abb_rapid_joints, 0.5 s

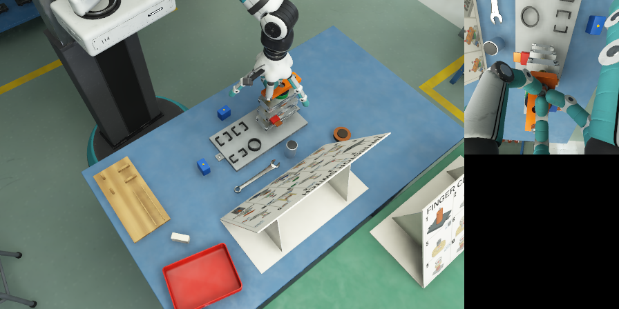R joints -21 35 92 0 54 -108, 608 206 198, 0 0 -100, -62 79 0, 10, tips 0 -13 133, 105 -34 136, 8 10 133, -7 10 133, -104 -34 137. Torso joints 723. Base. Camera 1035 -326 1025, -36 33 -87, 67 74 0
MoveAbsJ [-20.5,34.7,91.5,0.0,53.6,-107.5], vmax, fine, tool0;
g_MoveTo 10.0;
Set_thumb [0.0,-12.9,132.6];
Set_index [104.8,-34.2,136.1];
Set_middle [8.2,10.5,133.1];
Set_ring [-7.4,10.5,132.7];
Set_little [-103.7,-33.7,136.6];
Set_torso [722.9];
Set_base [0.0,0.0,0.0];

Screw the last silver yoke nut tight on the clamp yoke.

MoveAbsJ [-20.4,34.7,91.5,0.3,53.5,-48.2], vmax, fine, tool0;
g_MoveTo 6.1;
Set_thumb [0.0,-11.0,131.3];
Set_index [105.9,-34.3,135.1];
Set_middle [6.3,9.3,131.6];
Set_ring [-6.8,8.6,131.5];
Set_little [-102.8,-33.4,137.3];
Set_base [0.2,0.2,0.0];
